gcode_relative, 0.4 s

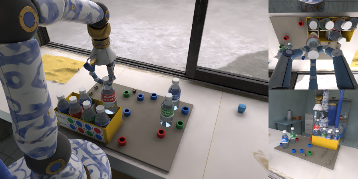R 381 138 270, 0 0 -100, 23 97 0, 24, tips 0 -20 146, 18 11 146, -16 9 146. Base. Camera -18 -388 748, 56 54 -63, 67 -74 -3

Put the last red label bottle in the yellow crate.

G91 G1 X0.2 Y0.5 Z-60.4 A0.0 B0.0 C0.0 S9.7
